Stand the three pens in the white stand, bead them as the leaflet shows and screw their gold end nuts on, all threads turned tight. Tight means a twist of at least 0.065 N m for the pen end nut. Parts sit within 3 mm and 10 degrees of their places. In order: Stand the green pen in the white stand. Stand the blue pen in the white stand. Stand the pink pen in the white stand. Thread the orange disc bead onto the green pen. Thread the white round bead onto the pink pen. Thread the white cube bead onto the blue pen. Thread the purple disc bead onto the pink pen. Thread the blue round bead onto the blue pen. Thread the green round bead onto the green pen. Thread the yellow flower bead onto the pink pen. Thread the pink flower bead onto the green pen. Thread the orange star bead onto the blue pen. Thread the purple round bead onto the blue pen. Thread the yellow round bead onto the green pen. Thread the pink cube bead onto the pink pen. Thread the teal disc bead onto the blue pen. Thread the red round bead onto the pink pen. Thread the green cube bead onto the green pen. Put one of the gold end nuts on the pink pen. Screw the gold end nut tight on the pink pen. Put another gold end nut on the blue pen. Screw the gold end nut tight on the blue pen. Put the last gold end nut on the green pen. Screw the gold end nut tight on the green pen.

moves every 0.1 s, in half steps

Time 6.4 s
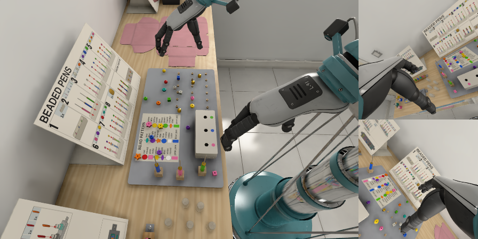C556 R500595375500600500402500478096t515488623i521606624m504606625e589541413 L534579293500600500598500522096t515512623i521394624m504394625e556519227

hold
B500496497
B501485489
B502471479
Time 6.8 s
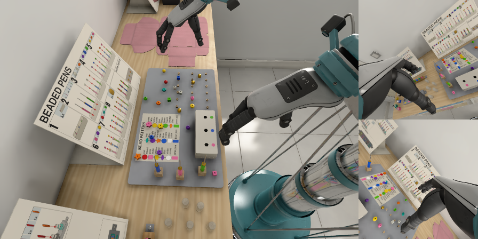C556 R501595379500600501402500479096t515488623i521606624m504606625e590541416 L533579296500600500598500521096t515512623i521394624m504394625e555519230

B502458470
B502449463
B502443459
B502442458
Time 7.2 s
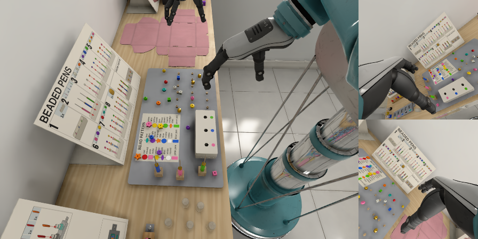C556 R506595419500600500400500492096t515488623i521606624m504606625e598541439 L528579333500600500600500508096t515512623i521394624m504394625e543519259

B502444460
B502450464
B502460471
B502472479
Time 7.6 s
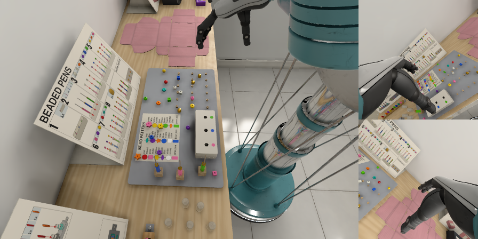C556 R514596451500600499400500502096t515488623i521606624m504606625e609541463 L528579363500600499600500498096t515512623i521394624m504394625e534519290

B501486489
hold
hold
hold
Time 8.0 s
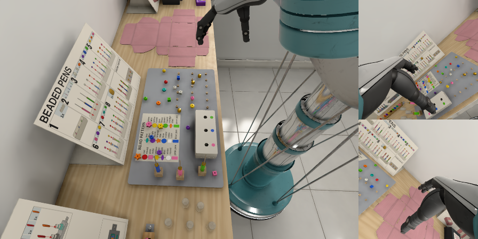C556 R516595452500600500400500503096t515488623i521606624m504606625e611541466 L528579364500600500600500497096t515512623i521394624m504394625e532519295

hold
hold
hold
hold
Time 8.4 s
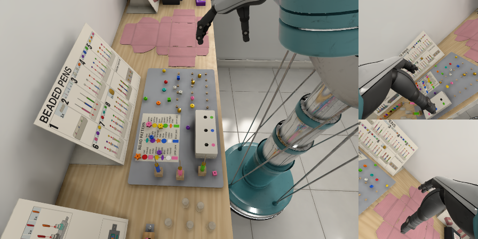C556 R516595453500600500400500503096t515488623i521606624m504606625e611541466 L528579365500600500600500497096t515512623i521394624m504394625e532519294

hold
hold
hold
hold
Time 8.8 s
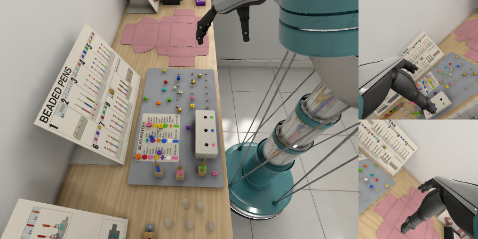C556 R516595453500600500400500503096t515488623i521606624m504606625e611541466 L528579365500600500600500497096t515512623i521394624m504394625e532519295

Li501500500
Li502500500m501500500
Li502500500m502500500
hold
hold
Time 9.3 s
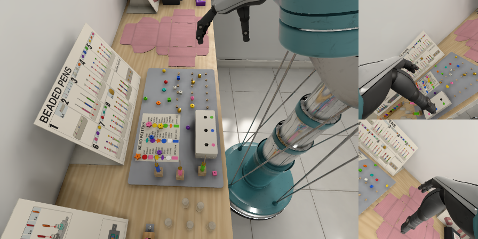C556 R516595453500600500400500503096t515488623i521606624m504606625e611541466 L528579365500600500600500497096t515512623i523394624m506394625e532519295

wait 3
Rm500498500
Ri498500500m500481499
Ri496500500m500456485
Ri495500500m501445462
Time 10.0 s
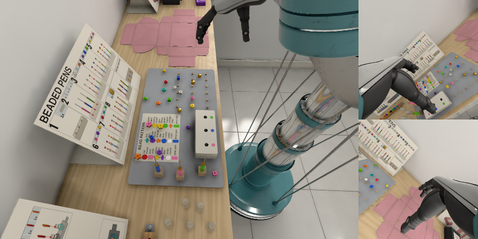C556 R516595453500600500400500503086t515488623i518605624m504573618e611541466 L528579365500600500600500497096t515512623i523394624m506394625e532519295

Rm502458456
Ri498500500m502482468
hold
Rm500499494
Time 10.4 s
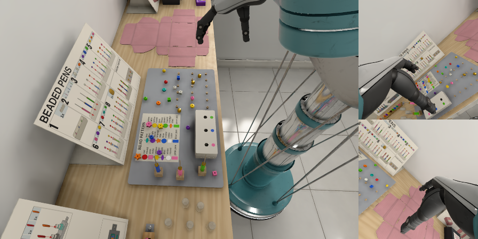C556 R516595453500600500400500503072t515488623i516605624m506544578e611541466 L528579365500600500600500497096t515512623i523394624m506394625e532519295

Ri499499500m500500496 Li501502501
R501502493t500506501i499494501 L499504494500502500500t500495501i501509501m500506500
R501506484500498500500t500511501i500489501m500500498 L498510483500504500500t500489501i500514501m500512500
R502512463500492500500t500512501i500486498 L493520463500508500500t500489501i500512500m500512500
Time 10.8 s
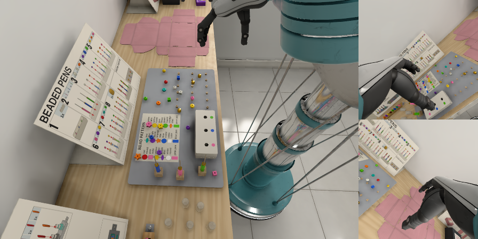C556 R516596451500600500400500502059t515496624i515596625m506544575e611542466 L527580363500600500600500494085t515504624i524406626m506402625e532519293

R504516442500484500500t500511499i500487493 L488532441500514500500t500487500i500510500m500512500
R505520421500476500500t500511493i500487485 L486540422500520500500t500488500i500511500m500512500e500496411
R503524409500472500500t500512486i501488485 L485542411500522500500t500488500i500512500m500512500e505492399
R502524401500470500500t500511484i501490490 L484542405500522500500t500488500i500511500m500512500e513490393
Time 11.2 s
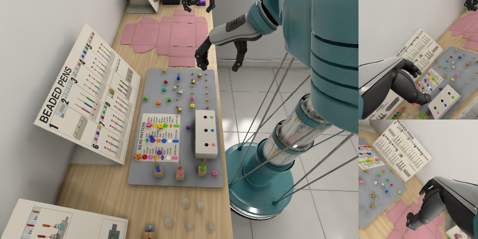C556 R517601433500600500401500485034t516511615i516578609m506544574e609546462 L524589346500600500598500480057t515490624i524420626m506417625e533519275

R502524401500468500500t501509488i502490496 L485544403500522500500t500489500i500512500m500512500e521490391
R500526402500468500500t501511494i501494499 L483544403500524500500t500490500i500512500m500512500e528486396
R500528402498468501500t501510498i501495500 L483544403500524500500t500491500i500511500m500512500e536486402
R501530408498472501500t500502499i500496499 L483548403499522498500t500490500i500506500m500505500e540488410
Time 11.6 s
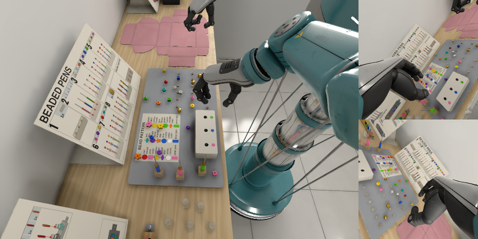C556 R517606412500600500407500462019t517523606i517570608m506544574e604552456 L521598325499600500593500463031t515478625i524434626m506432625e538516253

R501532421500476500500t500506498i501490496m500500497 L482552406499522498500t500491500i500504500m500505500e540490424
R501528439500484500500t500499500i500499500m501500500 L482552415500522500500t500496499i500504499m500503499
R501520462t501502500m500500501 L483550426502520499500t501487496i499508497m500510497e544508444
R501510479t500502500i500499501m500500501 L487540444502516499500t500498499i500501499m500501499e537514459
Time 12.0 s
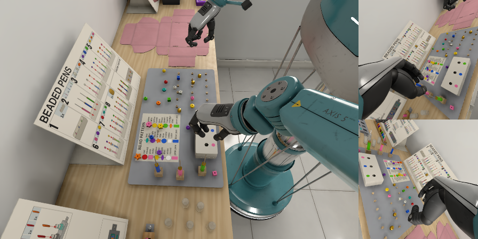C556 R517611401500600500411500454016t517525606i517567607m506544574e600557449 L517609308500600500586500450013t516467623i523440624m506438624e547516239

Rt501509497i502491496m500500497 L492528462500510500500t500491498i499503499m500503499
Rt500501500i500499500m500500501 L495516482t499505502i501495502m500497502
Rt500498501i499505502m500500501 Lt500500501i500499500m500501500
L500500500500500500500t500506502i501496501m500498501
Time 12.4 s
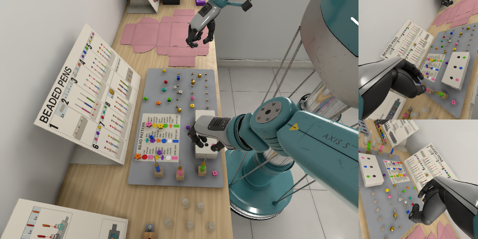C556 R517612401500600500411500454011t517528605i518564607m506543574e600558449 L516612305500600500585500447016t515468624i524438625m506437625e550517236

Lt500503501
R500500500500498500500 Li500498501
hold
R500500500500500500500
hold
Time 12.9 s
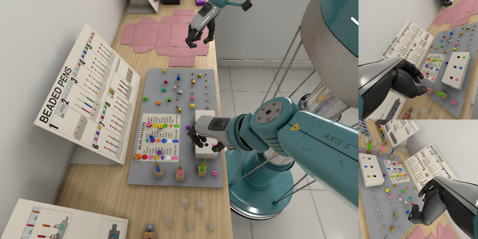C556 R517612401500600500412500453015t517526606i517568608m506544574e600558449 L517612304500600500585500447020t515470624i524435626m506436625e550517236

hold
hold
Re499510503 Le498502496
Re498516505 L498498501e499504494
Re496518506 Le501506493
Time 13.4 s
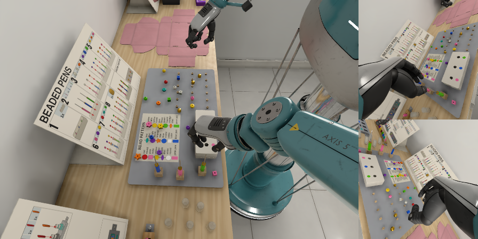C556 R517612401500600500412500453015t517526606i517568608m506544574e600560449 L516612305500600500585500447020t515470624i524435626m506436625e550518236

R498496501e496516506 Le501506493
Re496520509 Le500506491
Re494524510 Le500508491
Re494526510 Le500510491
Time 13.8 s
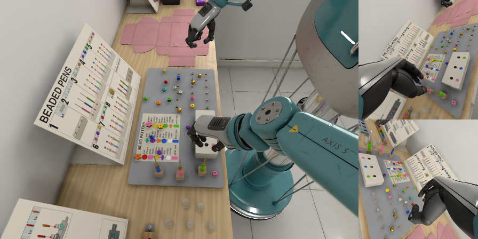C556 R517612401500600500412500453015t517526606i517568608m506544574e599564451 L516611305500600500585500447020t515470624i524435626m506436625e550520234

Re493528508 Le500510491
Re491530509 Le501512488
Re489532510 Le501512488
Re489532510 L500498500e501512488
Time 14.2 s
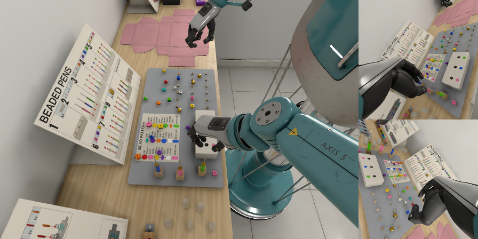C556 R517611401500600500412500453015t517526606i517568608m506544574e597570453 L516612304500600500585500447020t515470624i524436626m506436625e550522232

Re489532510 Le502512490
Re487532509 Le502514490
Re487532509 Le502516490
Re485532510 Le504516489
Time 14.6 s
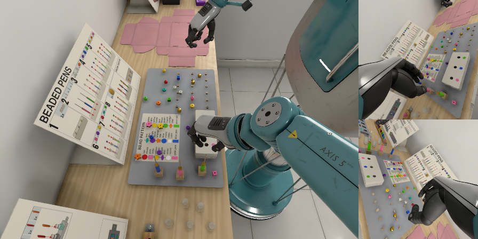C556 R517611401500600500412500453015t517526606i517568608m506544574e595577455 L516611304500600500585500447020t515470624i524436626m506436625e551526230

Re484532508 Le504516491
Re484532508 Le504516491
Re481532507 Le503516492
Re481534507 Le504516491
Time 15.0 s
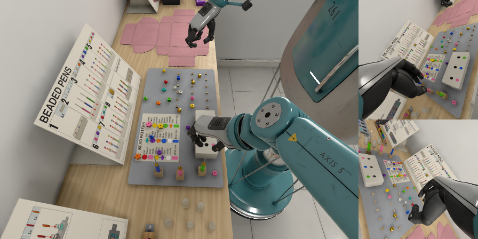C556 R517611401500600500412500453015t517526606i517568608m506544574e591584457 L516611304500600500585500447020t515470624i524436626m506436625e552529228

Re479534506 Le504518491
Re479532506 Le504518491
Re479532506 Le505518493
Re476532505 L500502500e505518493
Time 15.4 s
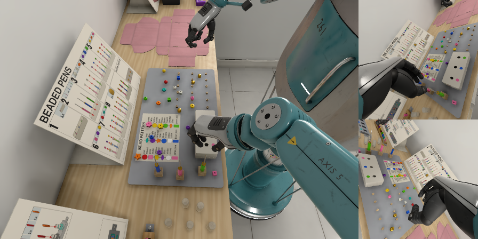C556 R517611401500600500412500453015t517526606i517568608m506544574e587591458 L516611304500600500585500447020t515470624i524436626m506436625e553533226

Re474532506 L500502500e505520493
R500502500e478528505 Le505518493
Re481522503 Le504514496
Re485516501 Le503510496
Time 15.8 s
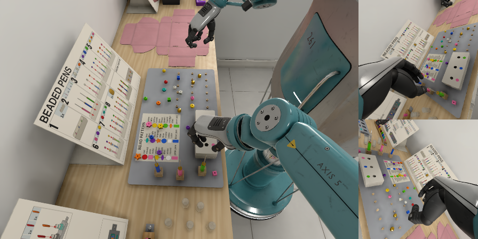C556 R517612401500600500412500453015t517526606i517568608m506544574e582597459 L516611304500600500585500447020t515470624i524436626m506436625e554537225

Re487514502 L500502500e501510497
Le500508500
Re494508501 Le502506499
L500502500
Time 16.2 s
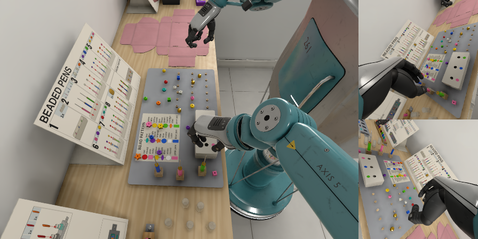C556 R517611401500600500412500453015t517526606i517568608m506544574e580599459 L516611304500600500585500447020t515470624i524436626m506436625e554538224

hold
hold
R500502500
hold
hold
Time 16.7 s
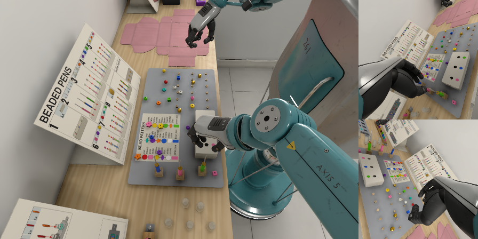C556 R517612401500600500412500453015t517526606i517568608m506544574e580599459 L516612304500600500585500447020t515470624i524436626m506436625e554539224

L500508500
L500520500e496520497
L500536500e496536497
L500544500500502500500
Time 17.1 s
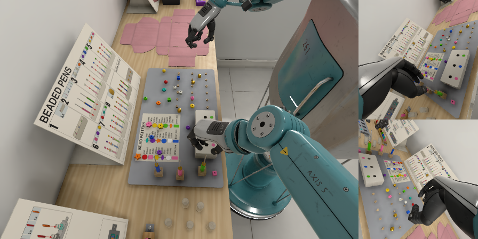C556 R517611401500600500412500453015t517526606i517568608m506544574e580599459 L516617304500600500585500447020t515470624i524436626m506436625e553543224

L502538499
L502528499
L500514500
hold
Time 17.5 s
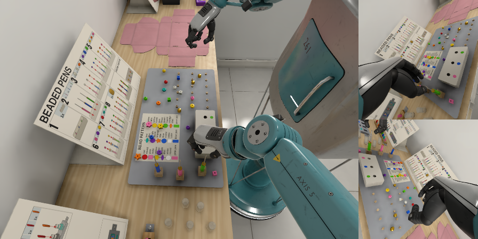C556 R517612401500600500412500453015t517526606i517568608m506544574e580599459 L516622304500600500584500446020t515470624i524436626m506436625e552546224

hold
hold
L499512498
L498526496
L500546496501500502500
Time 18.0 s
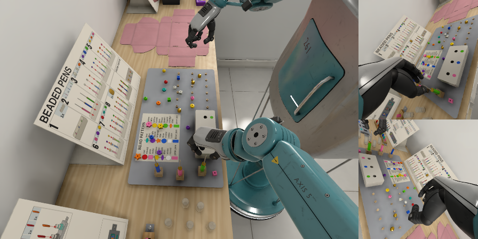C556 R517612401500600500412500453015t517526606i517568608m506544574e580599459 L516624304500600500584500446020t515470624i524436626m506436625e552548225

L500562496
L500568496e489536510
L499564498
L500550500
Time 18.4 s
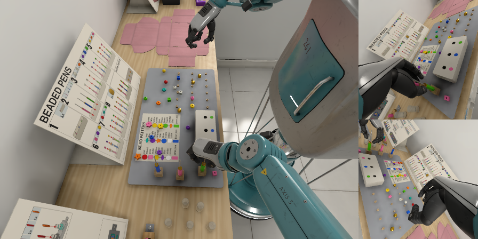C556 R517612401500600500412500453015t517526606i517568608m506544574e580599459 L516636303499600500584501446020t515470624i524436626m506436625e550555226

L500534500500498500500
L500518500
hold
hold
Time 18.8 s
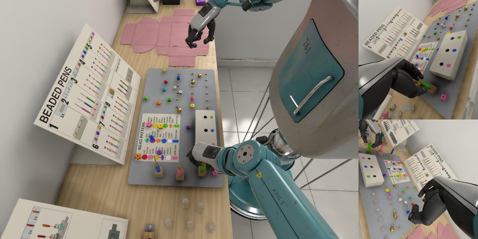C556 R517612401500600500412500453015t517526606i517568608m506544574e580599459 L516642303499600500585501447020t515470624i524436626m506436625e549559227

Lt500496500i500503500m500502500
Lt500494500i500506500m500504500
Lm500504500
Lt500495500i500506500m500504500
Lt500495500i500506500m500504500
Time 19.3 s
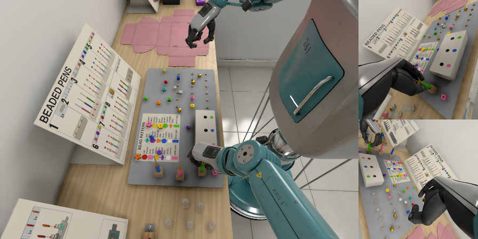C556 R517612401500600500412500453015t517526606i517568608m506544574e580599459 L516642303499600500585501447009t515465625i524441626m506440625e550559227

Lt500495500i500506500m500504500
Lt500500499i500507499m500502500
Lt500495498i499503499m500501499
Lt501492497i499502498m500502498
